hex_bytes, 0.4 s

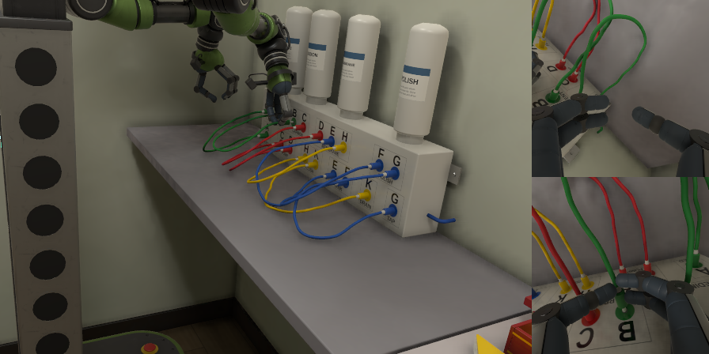R 64 322 1315, 12 99 5, -34 -1 94, 3, tips 0 -13 129, 12 3 131, -12 11 131. L -99 296 1435, 38 92 -10, -82 38 43, 26, tips 0 22 129, 12 -21 130, -12 -21 130. Base. Camera 436, 3 34 94, 100 -9 0

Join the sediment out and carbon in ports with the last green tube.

73281B813800800800FFF800800800800800800800800800800800800800800800CAF800800800800800800800800800800800800
